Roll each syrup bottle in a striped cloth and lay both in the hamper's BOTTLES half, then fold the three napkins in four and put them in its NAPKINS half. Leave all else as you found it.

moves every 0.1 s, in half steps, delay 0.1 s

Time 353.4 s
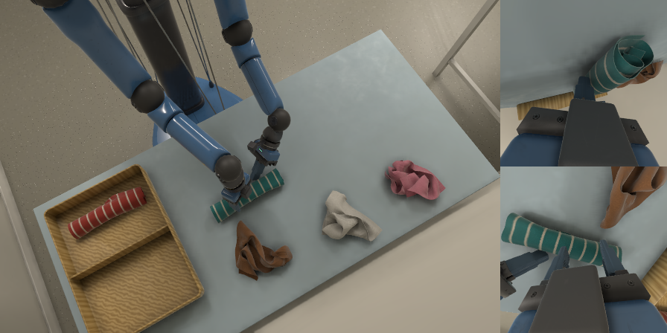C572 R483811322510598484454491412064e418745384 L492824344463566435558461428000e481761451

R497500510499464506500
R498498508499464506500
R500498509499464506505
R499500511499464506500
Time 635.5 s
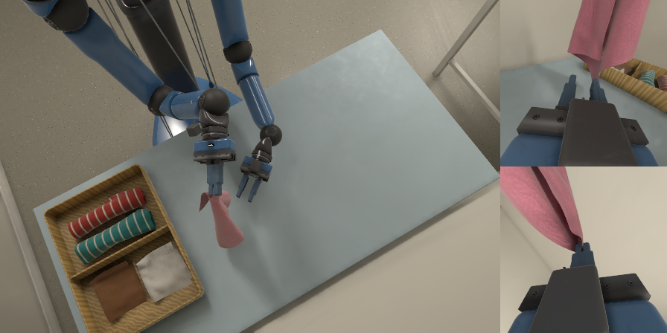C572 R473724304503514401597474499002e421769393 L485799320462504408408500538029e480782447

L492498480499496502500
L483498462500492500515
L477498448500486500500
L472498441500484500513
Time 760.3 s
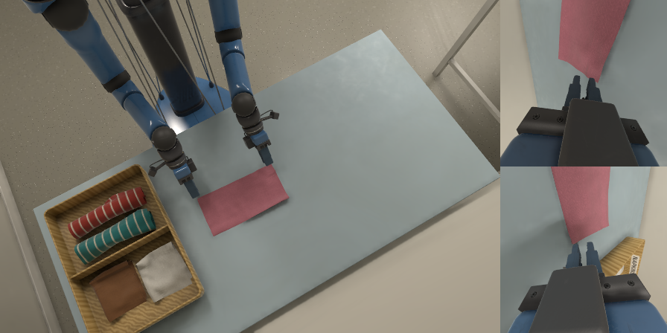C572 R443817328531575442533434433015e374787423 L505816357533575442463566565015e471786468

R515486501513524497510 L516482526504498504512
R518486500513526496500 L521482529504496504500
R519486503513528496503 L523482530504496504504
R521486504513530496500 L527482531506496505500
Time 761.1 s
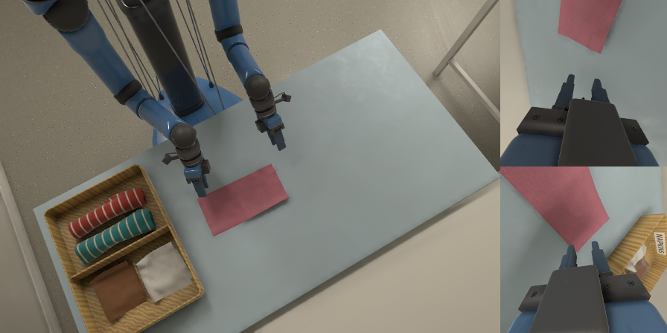C572 R452811329513585449497449414036e386786411 L516809370529581450454558567040e471787470

R523494503516528495503 L529486528504498504505
R521498502516528495500 L529486523505498503500
R524502501513528496503 L528486521505496503506
R527502500513528496500 L529486522503496504500
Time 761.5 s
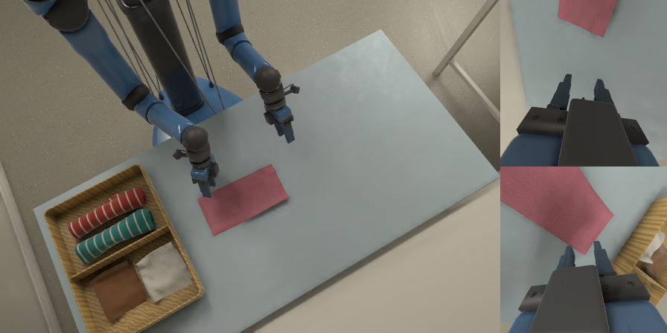C572 R457811330505591458473461412042e396783403 L523805377527584454450553569051e472787469

R530502499516530495503 L530488524503498504506
R532504498516530495500 L532488525504498504500
R532504498516530495503 L533488523504498504507
R532504498516530495500 L533486523503498504500
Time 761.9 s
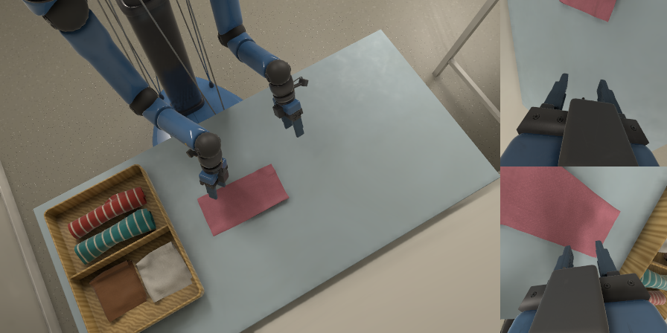C572 R464812330500595469452473417048e405778397 L530803382525586456447550569064e474786467

R532504498516530495504 L533486523503496504506
R532502498516530495500 L533488523505496503500
R532502498515530496503 L531488522505498503506
R532502498513528496500 L529488522503498504500
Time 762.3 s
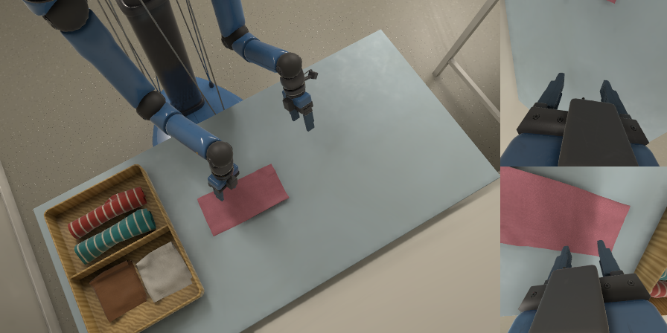C572 R472812329498598481433484428055e413773390 L537800387523588459445547569076e478786465

R530502497514528494503 L529490522503498504505
R528502498514526494500 L527490518504498502500
R525502499513524496503 L523490516504498502506
R523502498511522496500 L521492515503498504500
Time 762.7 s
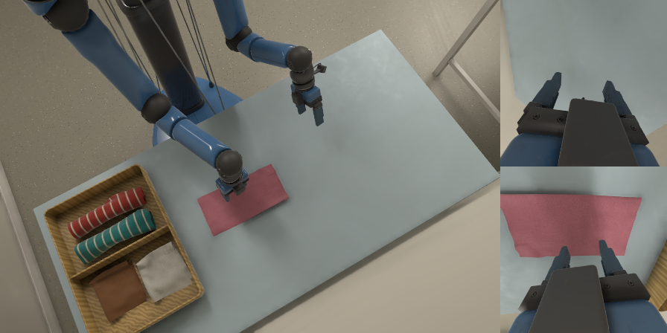C572 R478813329498600492419494442061e419767385 L543798391522590461443544569087e481785463

R521502497511522496504 L520494514503498504506
R516502499509518496500 L514494512
R512500499508516497500 L512496508502498501500
R506500501
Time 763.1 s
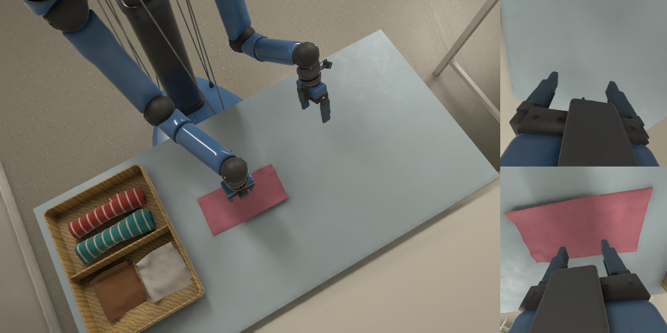C572 R481814329500600498412499452065e421764382 L546797394521590463441542569093e483785462

hold
hold
L499498502
R500502500
R502520496
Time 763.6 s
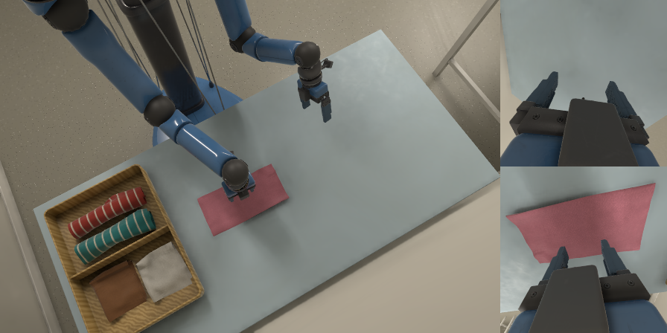C572 R482814329500600500411500455065e422763381 L547797394521591463441541569093e484785461

R504542493500502500500
R507554490
R507552490
R503538495
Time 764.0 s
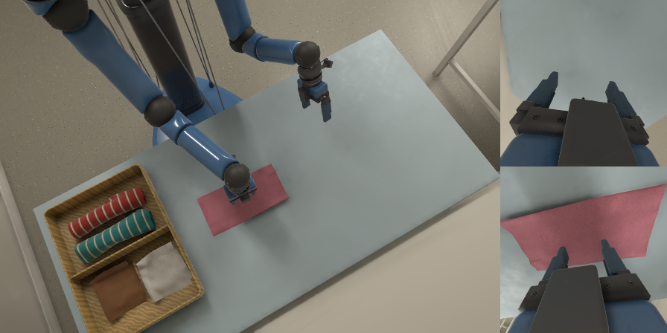C572 R483823327500600500410500455065e423761379 L547797394521591463441541569093e484785461

R501522498
R501512498
R500508500
R500508500
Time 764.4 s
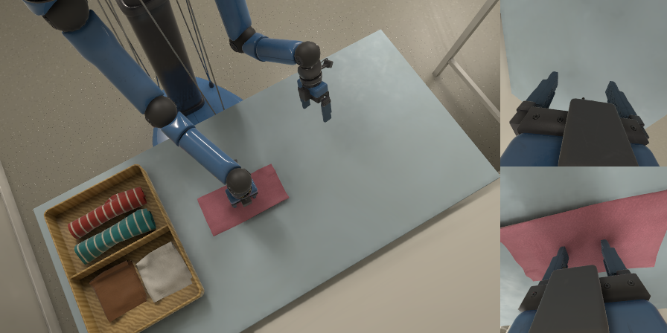C572 R483828326500600500410500455065e424760379 L547797394521591463441541569093e484785461

R500506500
hold
R500502500500500500490
R500502500500500500490
R500502500500500500490
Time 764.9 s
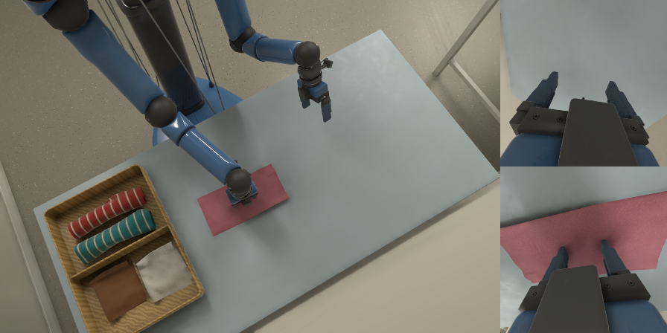C572 R484829326500600500411500455064e424760379 L546797394521591463441542569093e484785461

hold
R497502501500500500497
hold
hold
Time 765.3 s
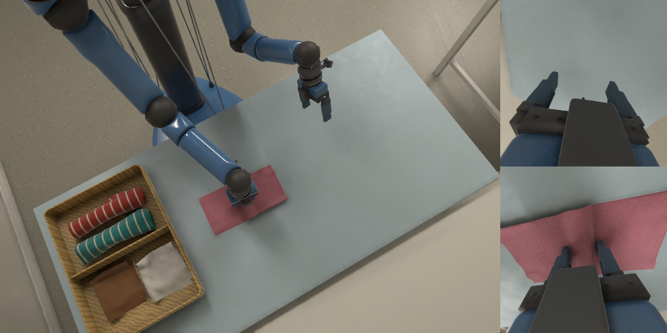C572 R484829326500600500411500455052e424760379 L547797394521591463441541569093e484785461

R500502500500500500493
hold
hold
hold
R500502500500500500495
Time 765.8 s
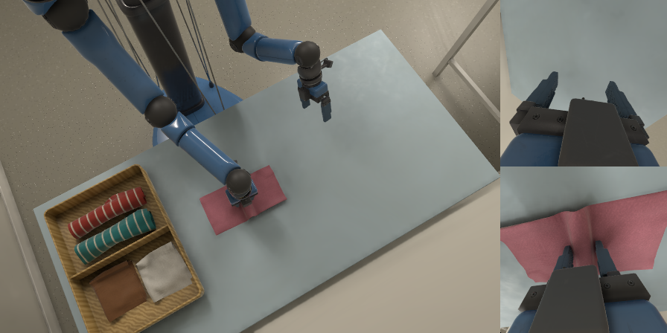C572 R484829326500600500411500455045e424760379 L546797394521591463441542569093e484785461

hold
hold
hold
R500502500500500500494
hold
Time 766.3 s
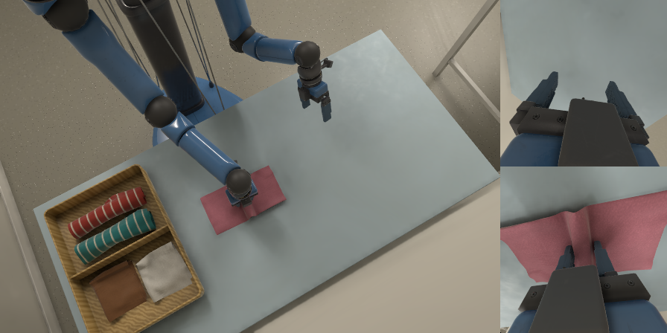C572 R484829326500600500411500455040e424760379 L546797394521591463441542569093e484785461

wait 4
R499502502500500500494
hold
R500502500500500500493
R500502500500500500504
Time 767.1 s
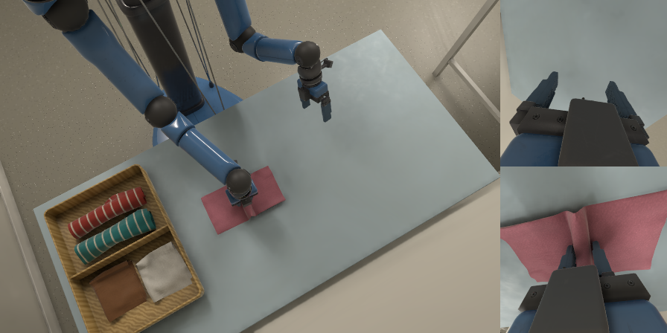C572 R484829326500600500411500455031e424760379 L547797394521591463441542569093e484785461

hold
R500502500500500500503
R498502499500500500495
R497502501500500500490
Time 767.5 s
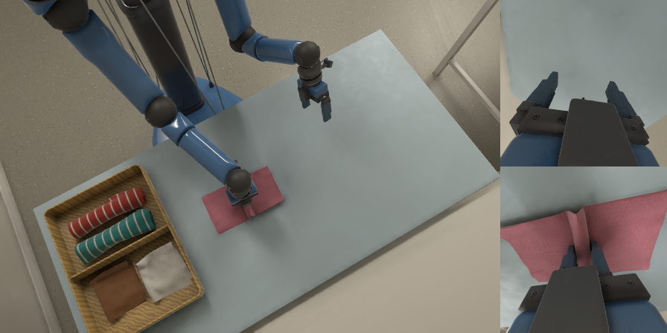C572 R484829326500600500411500455030e424760379 L547797394521591463441542569093e484785461

R499502502500500500490
R500502500500500500490
R500502500500500500503
hold
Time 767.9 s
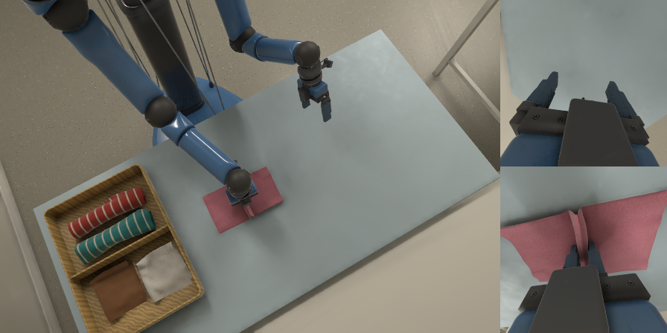C572 R483829326500600500411500455024e424760379 L546797394521591463441542569093e484785461

R500502500500500500490
R500502500500500500490
R500502500500500500490
R500502500500500500497
R500502500500500500497
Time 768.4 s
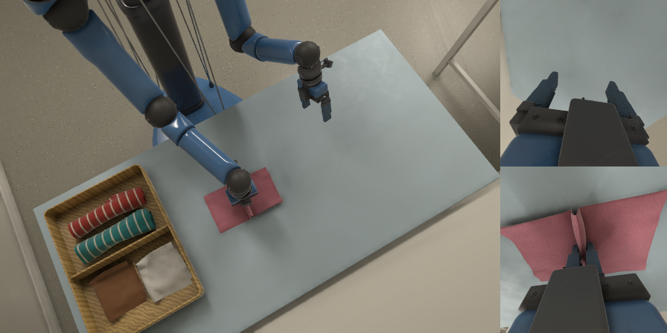C572 R484829326500600500410500455014e424760379 L546797394521591463441542569093e484785461

hold
hold
R500502500500500500493
hold
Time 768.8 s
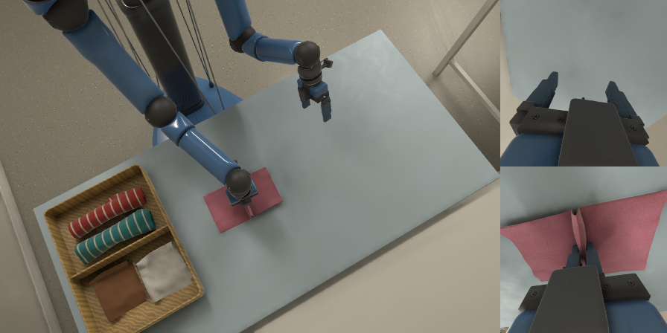C572 R484829326500600500410500455012e424760379 L547797394521591463441542569093e484785461

hold
R497502501500500500495
hold
hold
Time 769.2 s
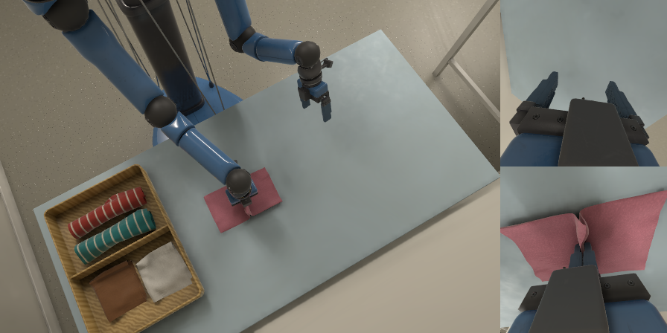C572 R484829326501600500410500455006e424760379 L547797394521591463441542569093e484785461

R500502500
hold
R500502500500500500490
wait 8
R500496500
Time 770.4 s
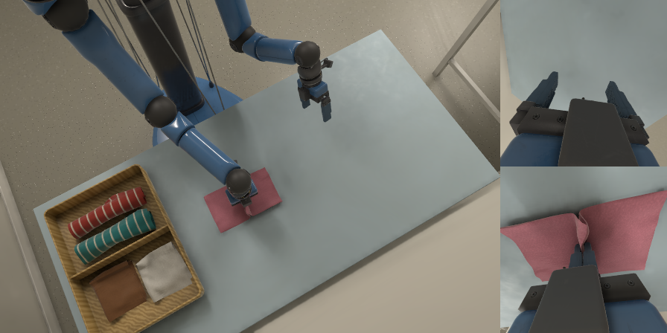C572 R484829326501600500410500455006e424760379 L547797394521591463441542569093e484785461

R500490500
R500484500
R500480500
R500476500
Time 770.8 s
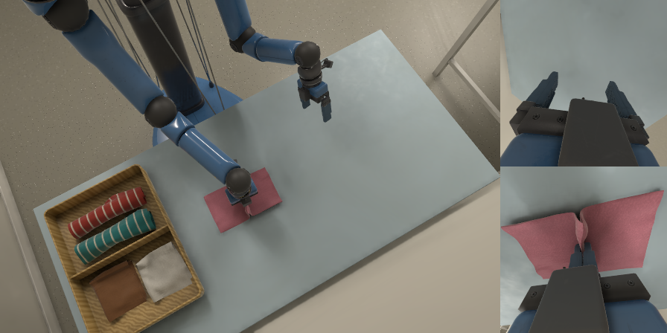C572 R484826326501600500410500455006e423761379 L547797394521591463441541569093e484785461

R500474500
R501472498
R501470498
R499466497
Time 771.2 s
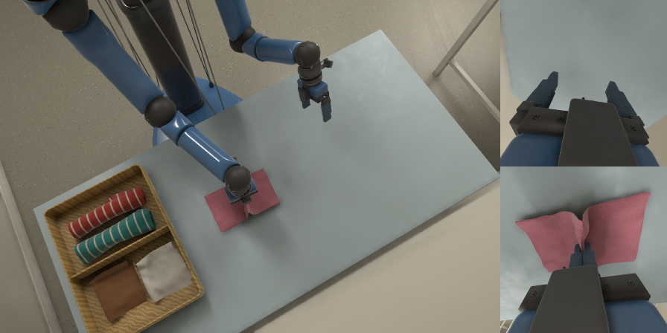C572 R484821326501600499410500455006e423761379 L547797394521591463441541569093e484785461

R499464497
R501464498
R501464498
R502466496503502499500
